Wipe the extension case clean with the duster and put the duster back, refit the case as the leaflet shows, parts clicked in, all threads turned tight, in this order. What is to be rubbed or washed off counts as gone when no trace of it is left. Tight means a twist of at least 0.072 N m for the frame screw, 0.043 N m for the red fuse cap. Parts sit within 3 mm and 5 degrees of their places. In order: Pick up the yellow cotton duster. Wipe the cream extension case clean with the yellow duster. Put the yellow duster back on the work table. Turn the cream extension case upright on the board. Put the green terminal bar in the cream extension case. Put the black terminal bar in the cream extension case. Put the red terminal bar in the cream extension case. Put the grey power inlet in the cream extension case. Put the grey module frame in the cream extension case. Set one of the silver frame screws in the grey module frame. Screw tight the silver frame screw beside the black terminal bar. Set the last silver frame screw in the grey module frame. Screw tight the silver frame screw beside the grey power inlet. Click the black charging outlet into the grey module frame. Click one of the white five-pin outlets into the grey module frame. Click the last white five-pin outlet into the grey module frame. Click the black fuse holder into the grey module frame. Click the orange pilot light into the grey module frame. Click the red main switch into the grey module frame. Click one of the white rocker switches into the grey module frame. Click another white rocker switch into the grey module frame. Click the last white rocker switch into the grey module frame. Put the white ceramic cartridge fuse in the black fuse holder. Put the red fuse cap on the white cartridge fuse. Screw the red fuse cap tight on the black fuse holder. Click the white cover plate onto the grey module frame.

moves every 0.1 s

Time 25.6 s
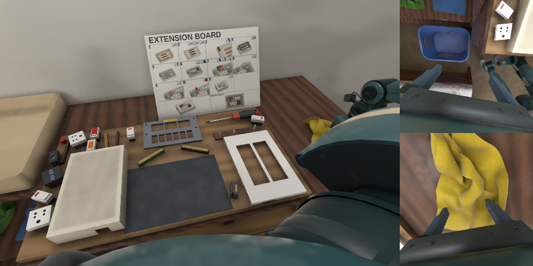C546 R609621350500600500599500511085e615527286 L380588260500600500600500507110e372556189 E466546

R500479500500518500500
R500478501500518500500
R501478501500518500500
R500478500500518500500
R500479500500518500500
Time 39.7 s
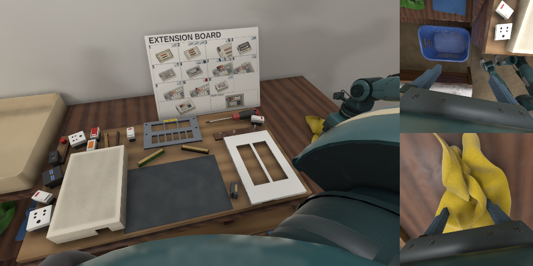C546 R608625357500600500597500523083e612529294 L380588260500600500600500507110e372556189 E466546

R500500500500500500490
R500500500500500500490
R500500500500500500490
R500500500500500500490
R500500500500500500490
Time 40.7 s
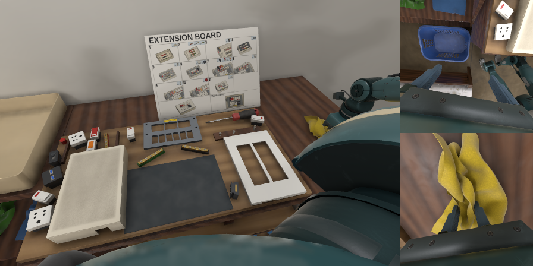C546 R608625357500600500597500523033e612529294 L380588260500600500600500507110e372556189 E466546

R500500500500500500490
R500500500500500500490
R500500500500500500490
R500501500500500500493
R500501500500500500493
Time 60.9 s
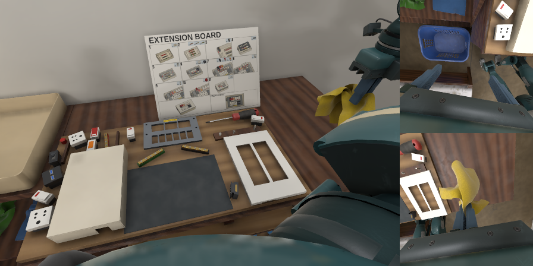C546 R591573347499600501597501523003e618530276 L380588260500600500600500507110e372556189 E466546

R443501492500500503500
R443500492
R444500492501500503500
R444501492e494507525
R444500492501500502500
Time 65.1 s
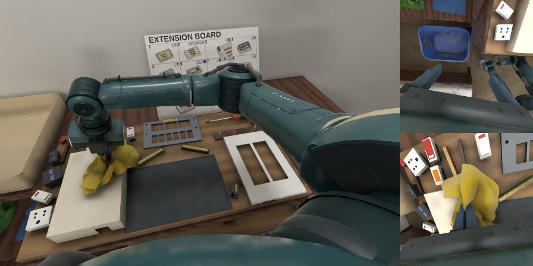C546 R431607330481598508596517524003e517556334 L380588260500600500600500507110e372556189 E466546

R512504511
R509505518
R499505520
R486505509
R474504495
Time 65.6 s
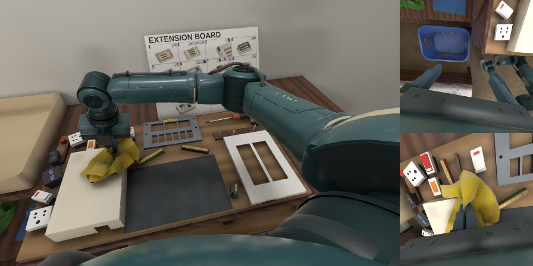C546 R432608337481598508596517524003e517556334 L380588260500600500600500507110e372556189 E466546

R463504487
R457505488
R459504493
R465504497
R473504498
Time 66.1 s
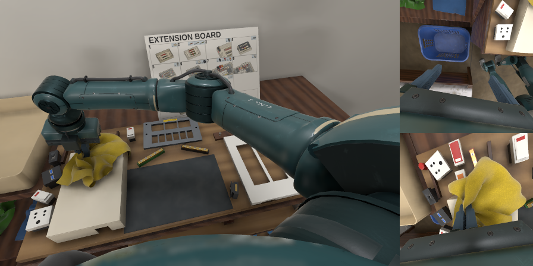C546 R413608333481598508596516524003e499555325 L380588260500600500600500507110e372556189 E466546

R480504495
R490504487
R499504482
R504504494
R506504509
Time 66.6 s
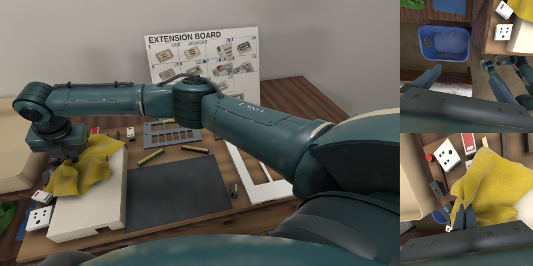C546 R409608328480598509595517524003e495555322 L380587260500600500600500507110e372556189 E466546

R509504504
R514504488
R524504474
R531504472
R524505481
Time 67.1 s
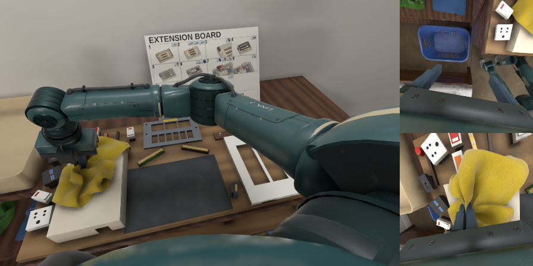C546 R418608322480598509595517524003e503558327 L380588260500600500600500507110e372556189 E466546

R511505492
hold
hold
hold
R500493500
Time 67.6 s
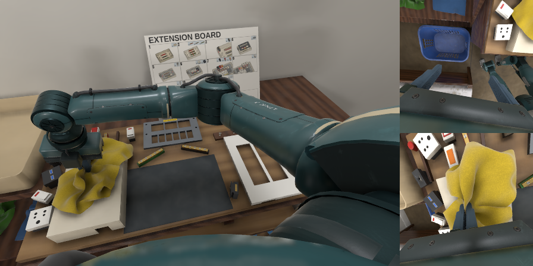C546 R420608320481598509596517524003e505558328 L380588260500600500600500507110e372556189 E466546

R500483499
R499467500
R500456500
R500447501
R503445501e497470504
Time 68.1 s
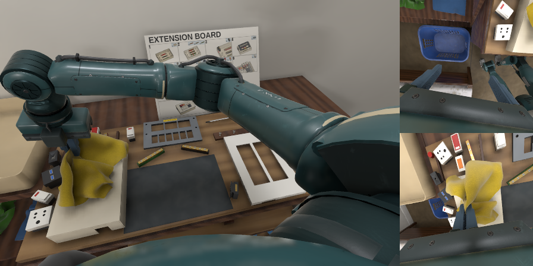C546 R421587320481598508596517524003e504550329 L380587260500600500600500507110e372556189 E466546

R514449503500500499500
R529457505
R544474508499500499500
R553489510499500498500
R557499510499500497500
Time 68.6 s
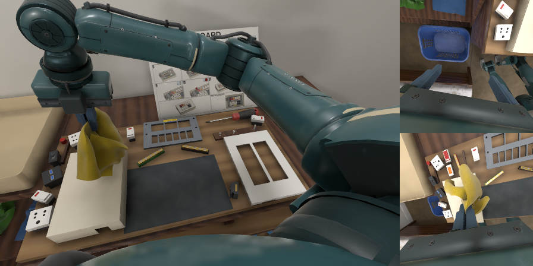C546 R440572323482598508596515524003e516543336 L380588260500600500600500507110e372556189 E466546

R558500509499500497500e552497513
R558501509e556491510
R559501510499500498500e559493506
R559501510498500497500e557498501
R559500509
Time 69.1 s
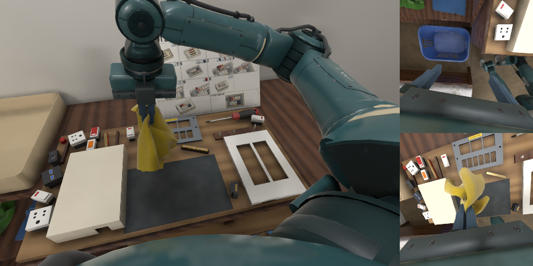C546 R470572328486599506596512524003e545541340 L380587260500600500600500507110e372556189 E466546

R558500509499500497500
R558501509499500497500
R558501510
R559501510499500498500
R559500509499500497500
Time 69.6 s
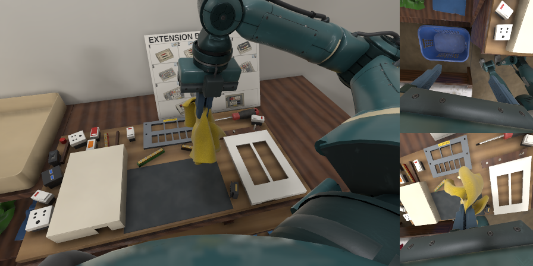C546 R500572333489599505597510524003e575541332 L380587260500600500600500507110e372556189 E466546

R558500509498500497500
R558500510
R558500510499500498500
R558499509499500497500
R558499509499500497500
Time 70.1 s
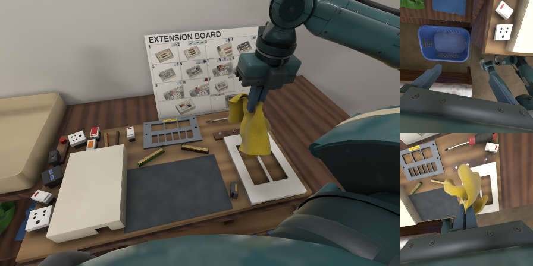C546 R530571338492600503597507524003e601536313 L380587260500600500600500507110e372556189 E466546

R558500510499500497500
R558500510
R557499509499500498500
R557499509499500498500
R558499509499500497500e512494468
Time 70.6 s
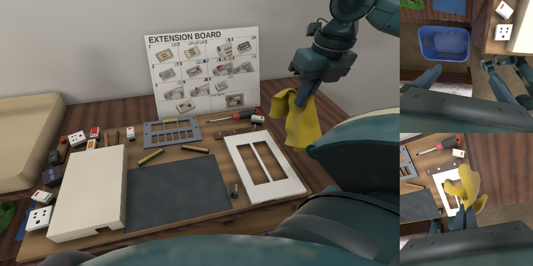C546 R560571343495600502597505524003e614530291 L380587260500600500600500507110e372556189 E466546

R558500509e509497472
R558499510499500498500
R558499510499500497500
R557499510
R557501509500500497500
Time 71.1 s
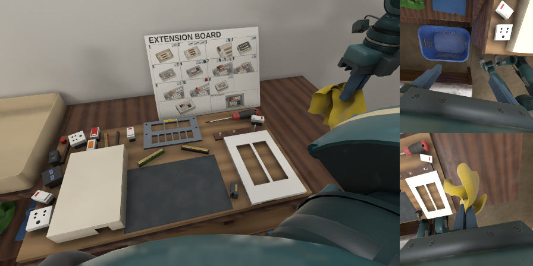C546 R591571349498600500597502524003e617528279 L380588260500600500600500507110e372556189 E466546

R555507509499500498500
R550516508499500498500e501502496
R533529506
R515538503
R504534501
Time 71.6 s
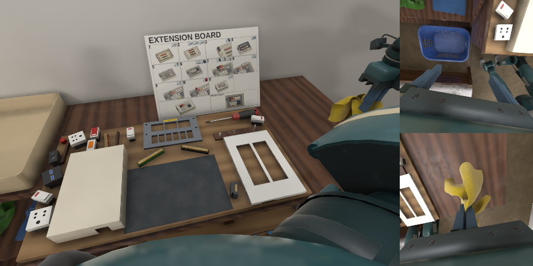C546 R608584351500600499597500523003e617528277 L380588260500600500600500507110e372556189 E466546

R501523500
R500511500
R499504500
hold
hold
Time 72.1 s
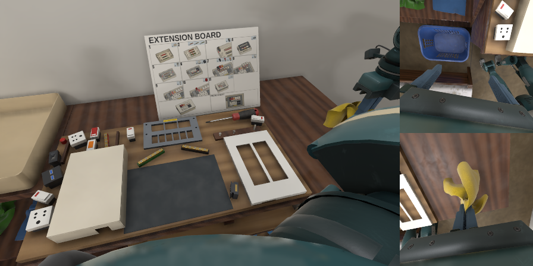C546 R608589351501600500597500523003e617528277 L380588260500600500600500507110e372556189 E466546

hold
hold
hold
hold
hold
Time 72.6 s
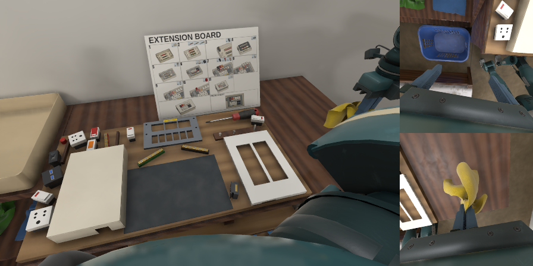C546 R608589351501600500597500523003e617528277 L380588260500600500600500507110e372556189 E466546

hold
hold
hold
hold
hold
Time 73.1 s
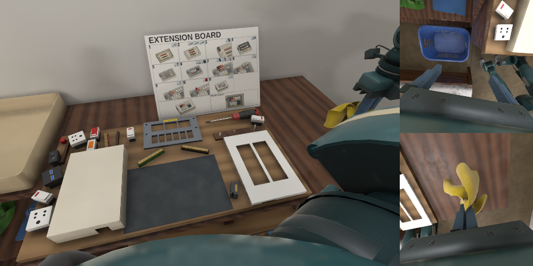C546 R608589351500600500597500523003e617528277 L380588260500600500600500507110e372556189 E466546

hold
hold
hold
hold
hold
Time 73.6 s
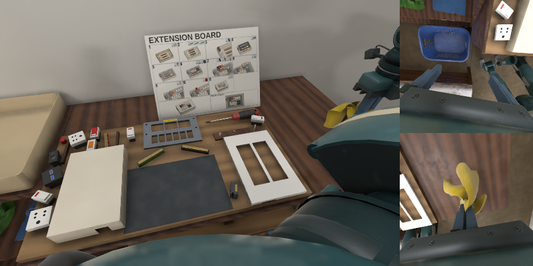C546 R608589351500600500597500523003e617528277 L380588260500600500600500507110e372556189 E466546

hold
hold
hold
hold
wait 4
R500509500
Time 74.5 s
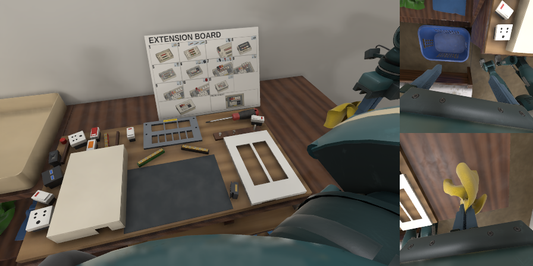C546 R608589351500600500597500523003e617528277 L380588260500600500600500507110e372556189 E466546

R500519500
R500530500
R501536500
R501540499
R500540499e499507507
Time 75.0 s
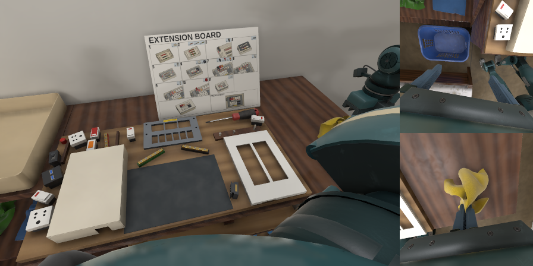C546 R609604351501600499597500523003e617529280 L380588260500600500600500507110e372556189 E466546

R500540500
R500537500
R500530500
R500521500500500500540
R500511500500500500540
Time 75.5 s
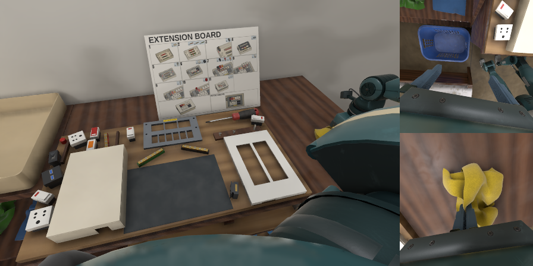C546 R609621351501600499597499523006e616532285 L380587260500600500600500507110e372556189 E466546

R500503499500500500540
R500499500500500500540
R500499500500500500540
R500500500500500500537
hold
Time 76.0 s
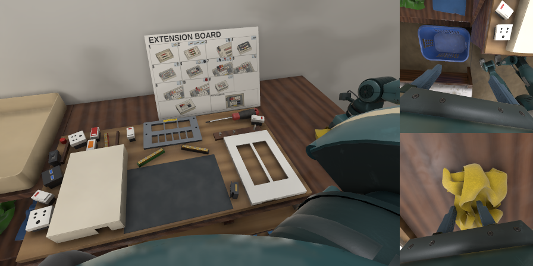C546 R608622351501600499597500523051e615532286 L380588260500600500600500507110e372556189 E466546

hold
hold
hold
R500498500
R500490500
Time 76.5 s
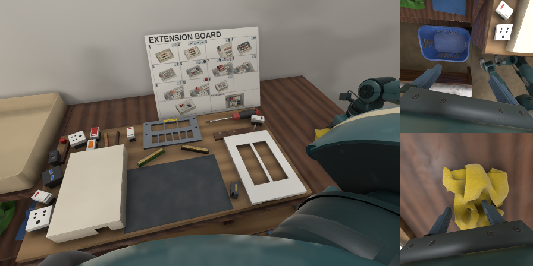C546 R609622351501600499597500523070e616532285 L380588260500600500600500507110e372556189 E466546

R500480500
R500466500
R500456501
R500452500e503497486
R500454500e502498490
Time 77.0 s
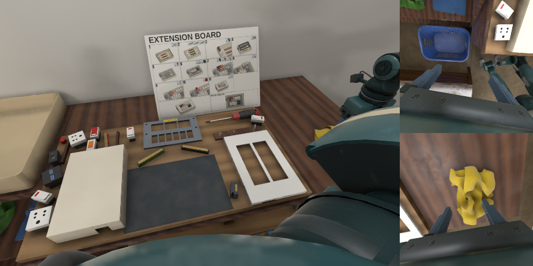C546 R609604351501600500597499523070e617529280 L380588260500600500600500507110e372556189 E466546

R500464500e501498494
R500476500e501499496
R499488501500500500500
hold
hold
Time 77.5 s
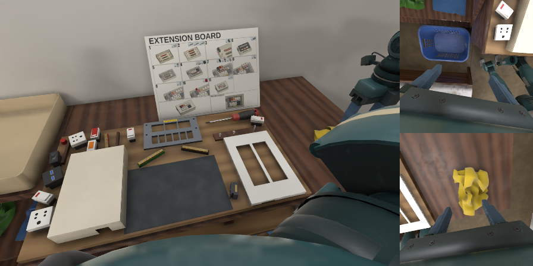C546 R608593351501600500597500523070e617529278 L380588260500600500600500507110e372556189 E466546

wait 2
R499500501 L500500499 B500500499
R496500503500499500500 L499500497500499500500 B500500497
R494500505 L498500494 B500500494
R492500506500498500500 L497500492500498500500 B500500491
R490500508500498500500 L497500491500498500500 B500500489
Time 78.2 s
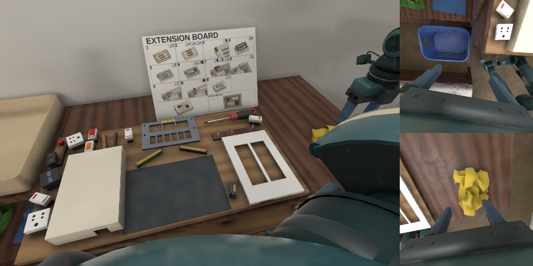C546 R606593353501600499597499525070e617530280 L380588258500600500600500508110e372555186 E466546

R487501510500497500500 L497500489500497500500 B500500487
R485501512500497500500 L496500487500497500500 B500500485
R484500512500496500500 L496500485500496500500 B500500483
R482500513500496500500 L496500484500496500500 B500500481
R480500514500496500500 L496500482500496500500 B500500480
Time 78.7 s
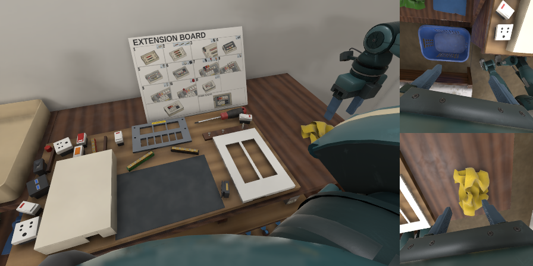C546 R598593359501600499595499531070e615531287 L378588251500600500599500515110e373551178 E466546

R478500515500496500500 L496500481500496500500 B500500478
R477500515500495500500 L495500480500495500500 B500500477
R476501515500495500500 L496500479500495500500 B500500476
R475500515500495500500 L496500478500495500500 B500500476
R474500515501495500500 L497500478500495499500 B500500476
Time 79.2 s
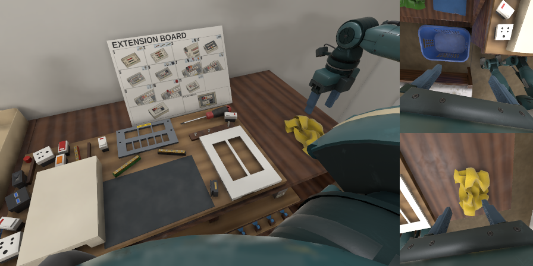C546 R586593367501600499592499539070e611533297 L375588240500600500597500523110e376543166 E466546

R474500514501495500500 L497500478500495499500 B500500476
R474500514500495500500 L497500479499495500500 B500500475
R475500514500495500500 L498500479499495500500 B500500476
R475501513500496500500 L499500480500495500500 B500500477
R476501511500496500500 L499500480500496500500 B500500478
